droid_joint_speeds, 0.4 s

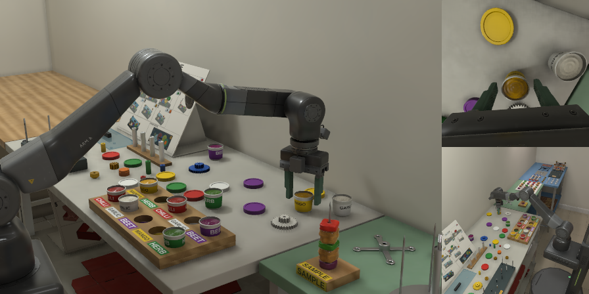R joints 4 66 34 0 80 -31, 776 -110 38, 0 0 -100, 46 -89 0, 68. Torso joints 433. Base. Camera -24 -1276 629, 42 85 -31, 89 -45 -2

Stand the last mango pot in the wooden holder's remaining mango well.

[0.00, 0.00, 0.00, 0.00, 0.00, 0.00, 0.59, 0.000, 0.000, 0.000, 0.000]
